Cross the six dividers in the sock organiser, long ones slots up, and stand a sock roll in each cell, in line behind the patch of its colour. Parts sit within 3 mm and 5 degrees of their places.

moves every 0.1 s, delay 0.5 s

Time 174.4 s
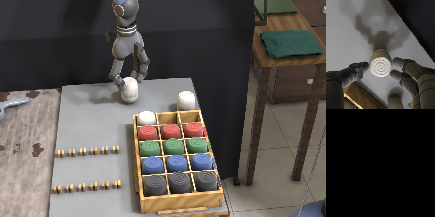C538 R472713571498600500563501577048t500463676i515535678m485532678e511542633

R531496460
R531499460
R532500460
R531500461
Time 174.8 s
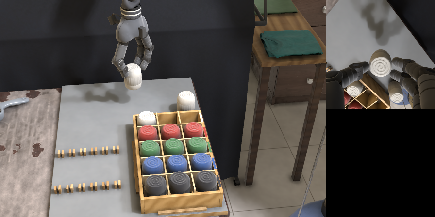C538 R479697562498600500563501577047t500463677i515534678m485532678e513537635

R528500464
R522500473
R515499482
R508499492
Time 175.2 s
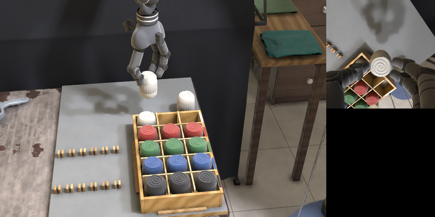C538 R492696545498600500564501577047t500464676i515534678m485532678e508547630

R504499498
hold
hold
R502505499500499500500
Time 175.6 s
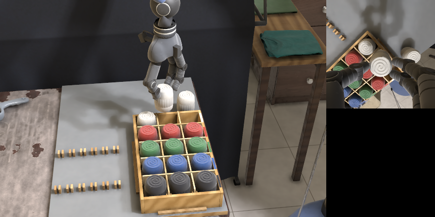C538 R502696531499600500564501577047t500464676i515534678m485532678e504557624

R503513498
R502521499
R501526500t500504499i500497499m500497500
R502528500
